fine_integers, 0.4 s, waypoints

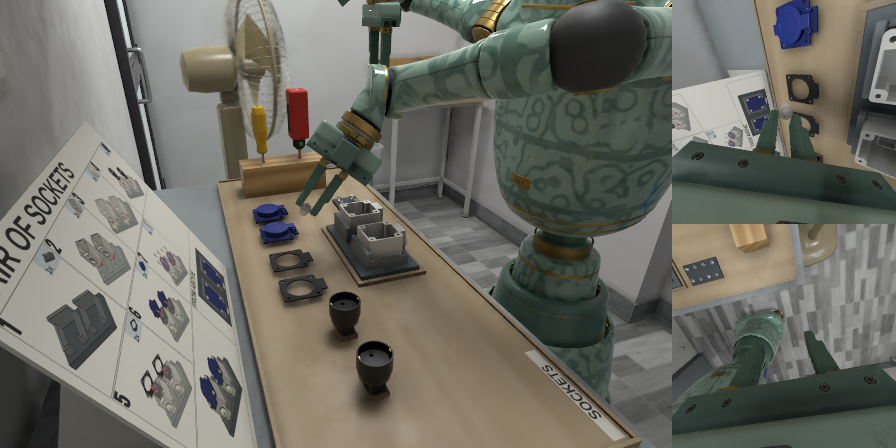R 347 -309 1121, 0 0 -100, 0 -100 0, 54. L 627 78 957, 63 7 -77, -73 38 -57, 17. Base. Camera 779 697 1236, -27 -85 -44, -95 31 -2
34694,-30858,112099,-31410,-18,25,5395,62679,7771,95651,-14209,20585,-4304,1678,0,0,0

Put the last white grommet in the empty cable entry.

34693,-30863,112095,-31417,-8,15,5395,56652,6162,95630,-19802,15335,-7865,1313,16,-1,-1
